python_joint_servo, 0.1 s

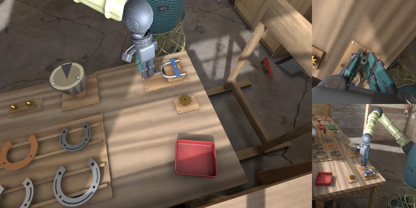R joints 140 41 47 119 -60 -70 -50, 620 -166 924, 0 0 -100, -95 -32 0, 18. Torso joints 459. Base. Camera 1059 -192 1452, -46 6 -88, 20 98 -4
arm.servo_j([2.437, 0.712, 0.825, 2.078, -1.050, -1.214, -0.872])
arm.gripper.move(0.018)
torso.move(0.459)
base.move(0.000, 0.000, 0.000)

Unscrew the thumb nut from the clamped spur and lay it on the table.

arm.servo_j([2.387, 0.748, 0.894, 2.077, -1.084, -1.265, -1.303])
arm.gripper.move(0.000)
